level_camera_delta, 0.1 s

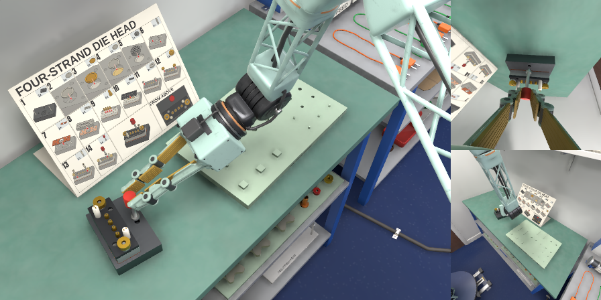R -182 902 580, -77 51 -38, 44 0 -90, 26. Camera 1041, 0 79 61, 100 0 0

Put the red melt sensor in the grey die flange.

R500505500500500500474
